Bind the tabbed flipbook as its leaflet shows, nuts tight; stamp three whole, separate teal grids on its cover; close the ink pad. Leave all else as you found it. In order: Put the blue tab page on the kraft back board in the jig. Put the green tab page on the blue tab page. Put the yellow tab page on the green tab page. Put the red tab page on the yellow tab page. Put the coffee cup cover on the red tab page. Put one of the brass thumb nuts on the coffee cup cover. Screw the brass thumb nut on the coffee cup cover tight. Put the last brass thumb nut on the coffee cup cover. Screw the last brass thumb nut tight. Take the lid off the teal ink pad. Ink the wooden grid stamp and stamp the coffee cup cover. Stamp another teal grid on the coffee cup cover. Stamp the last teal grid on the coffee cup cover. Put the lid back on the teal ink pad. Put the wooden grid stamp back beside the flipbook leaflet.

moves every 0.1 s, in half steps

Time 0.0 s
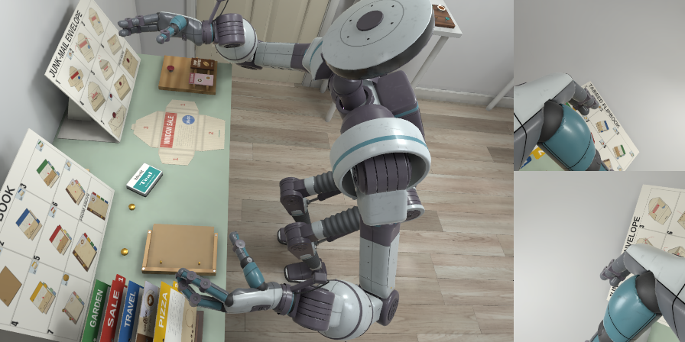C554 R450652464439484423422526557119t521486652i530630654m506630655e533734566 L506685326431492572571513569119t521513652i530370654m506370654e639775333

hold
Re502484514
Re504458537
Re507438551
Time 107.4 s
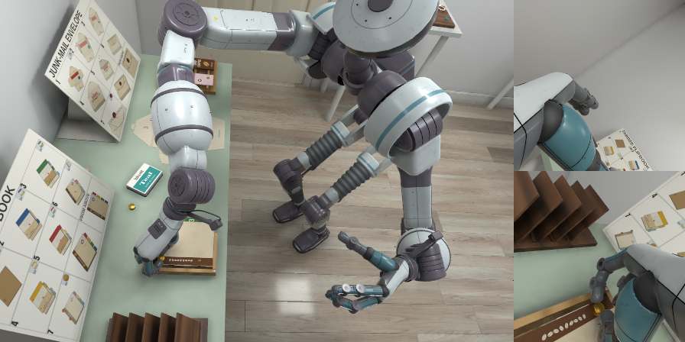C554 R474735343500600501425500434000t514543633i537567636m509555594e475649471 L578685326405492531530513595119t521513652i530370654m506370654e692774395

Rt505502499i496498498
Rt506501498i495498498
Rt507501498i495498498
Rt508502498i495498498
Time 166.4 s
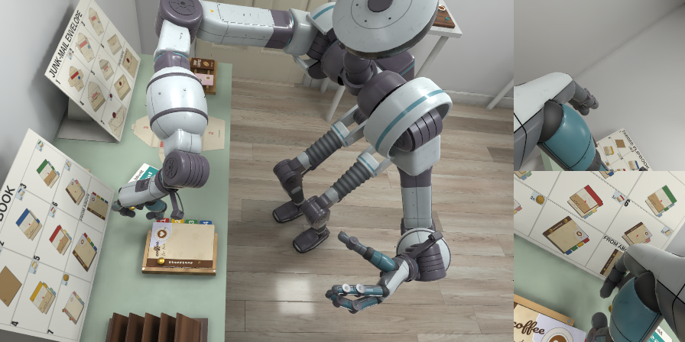C554 R457730372499600500400499503014t524534634i526582635m509554593e471649480 L578685326405492531530513595119t521513652i530370654m506370654e692775395

R445514596499462499500
R454518579500468500500
R465522560500476500500
R480524535499486499500
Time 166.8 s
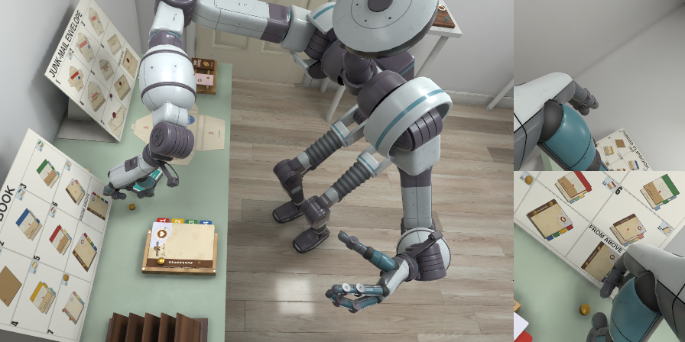C554 R449734387499600500402499482014t524534634i526582635m509554593e466650503 L578685326405492531530513595119t521513652i530370654m506370654e692775395

R490520515499494499500e498502521
R496514504e500500503
hold
hold
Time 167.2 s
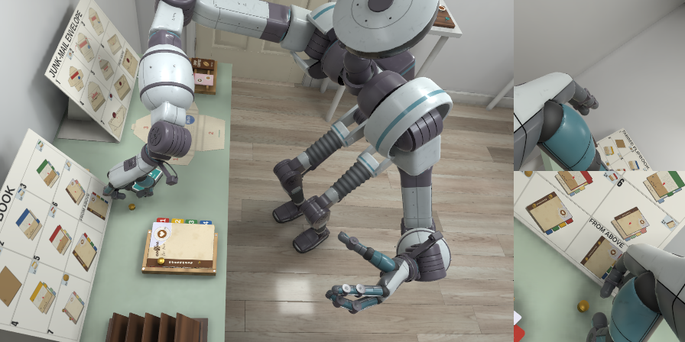C554 R448736388499600500402499481014t524534634i526582635m509554593e466651506 L578685326405492531530513595119t521513652i530370654m506370654e692774396

hold
hold
R502502496
R500506492
R502508490
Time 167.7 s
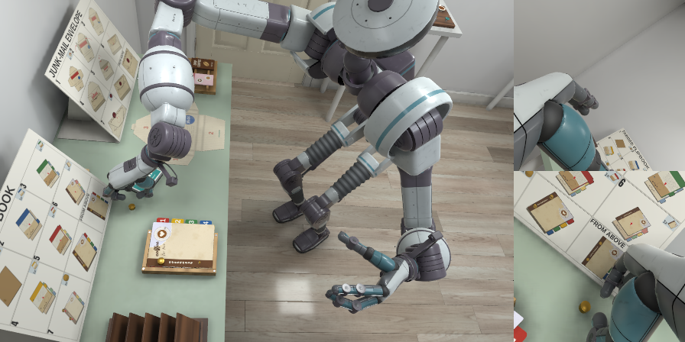C554 R448737387500600500402499481014t524534634i526582635m509554593e466651505 L578685326405492531530513595119t521513652i530370654m506370654e692774396

R502508490501500499500
R502508490
R499508490
R500508492
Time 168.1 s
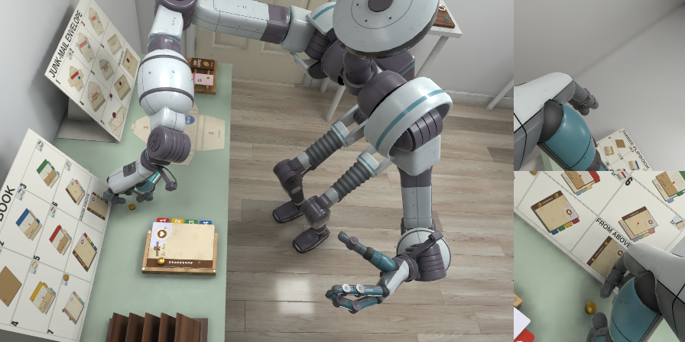C554 R448738385500600500402500481014t524534634i526582635m509554593e466652503 L578685326405492531530513595119t521513652i530370654m506370654e692774395

R500506492
R500508492
R500508492
R502510496
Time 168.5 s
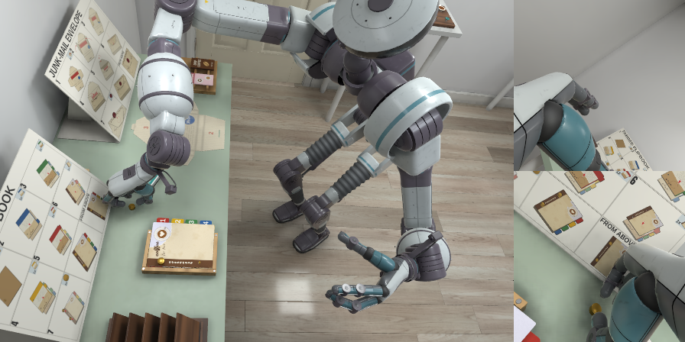C554 R448740384500600500402500481014t524534634i526582635m509554593e466653501 L578685326405492531530513595119t521513652i530370654m506370654e692774395

R501510499
R500512500
R500512500
R500510500
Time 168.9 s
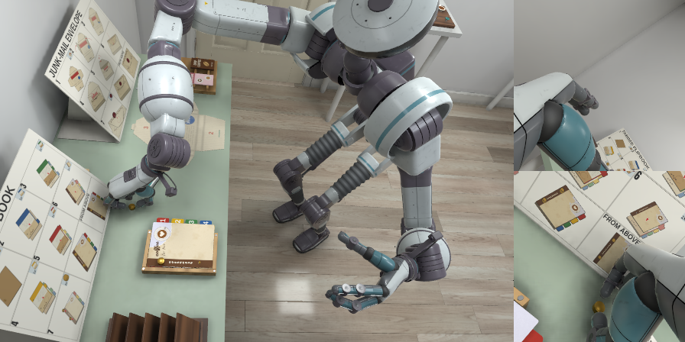C554 R448742384500600500402500481014t524534634i526582635m509554593e466655500 L578685326405492531530513595119t521513652i530370654m506370654e692774395

R500506500
R500506500
R500506500
R500508500
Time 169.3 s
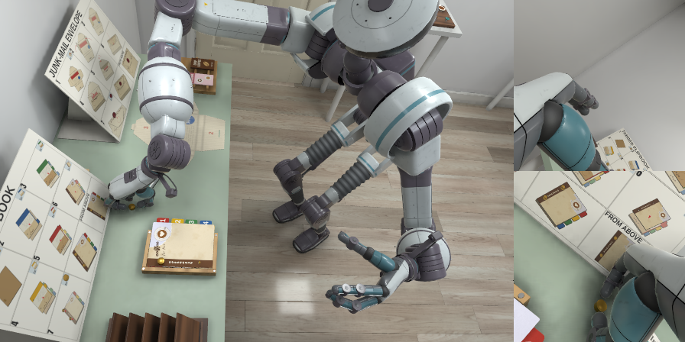C554 R448743384500600500402500481014t524534634i526582635m509554593e466655500 L578685326405492531530513595119t521513652i530370654m506370654e692774395

R500506500
R500506500
R500500500
hold
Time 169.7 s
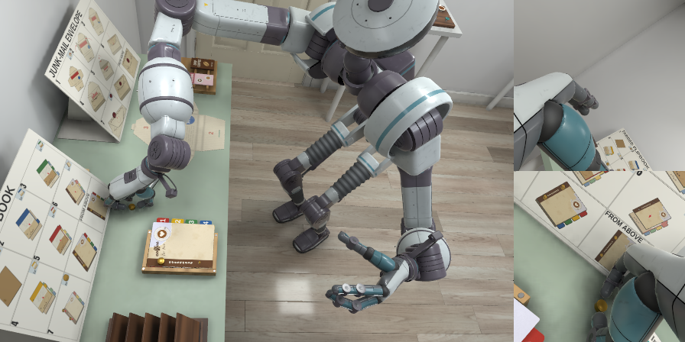C554 R448743384500600500402500481014t524534633i526582635m509554593e466656500 L578685326405492531530513595119t521513652i530370654m506370654e692774396

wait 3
Ri500500501
Rt500503500i500497501
Rt500505500i500495501
hold
Ri501495500
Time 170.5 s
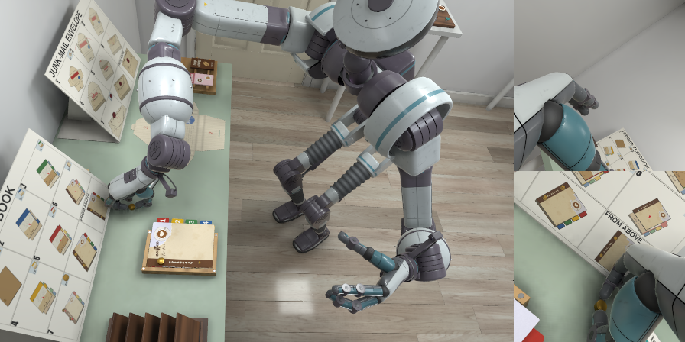C554 R448743384500600500402500481007t524538633i526578636m509554593e466656500 L578685326405492531530513595119t521513652i530370654m506370654e692774396

R501502499i501494500
Rt500501500
Rt500499499i500499499
Rt501501498i500499498m500500498
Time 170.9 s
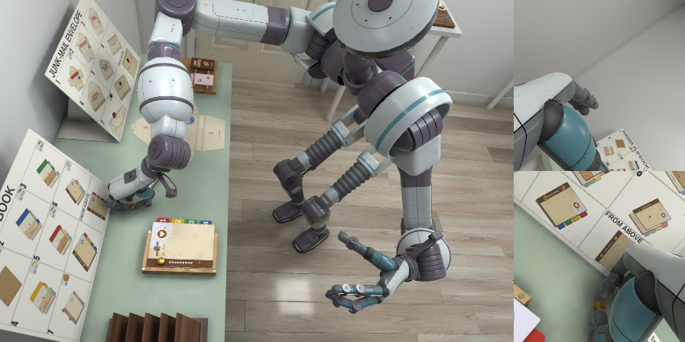C554 R448743384500600500402500481005t524538634i527574636m509554593e466656500 L578685326405492531530513595119t521513652i530370654m506370654e692774396

Rt501502498i500498498m500499496
R500502500t500504499i500497499
Rm500500496
R500502500m500500496
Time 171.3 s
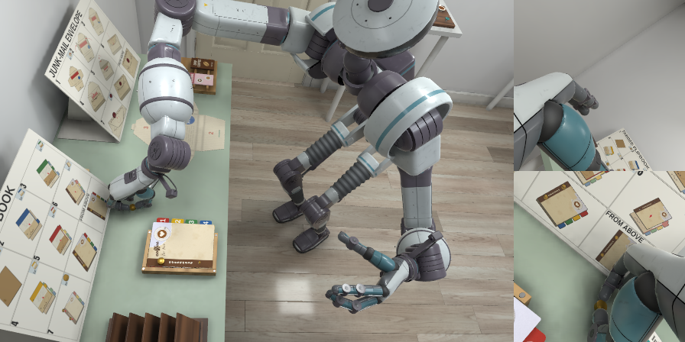C554 R448744384500600500402500481004t524539632i527574635m509554588e466656500 L578685326405492531530513595119t521513652i530370654m506370654e692774395

R500504500m500500496
Ri501497499m500500496
Rt501503499m500500496
hold
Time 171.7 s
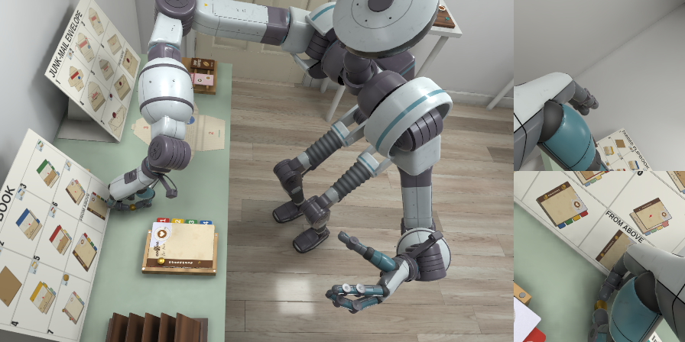C554 R448744384500600500402500481004t524540633i527573634m509554583e466656500 L578685326405492531530513595119t521513652i530370654m506370654e692774396

Rm500501498
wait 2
R500500500
R500496500
R500486500
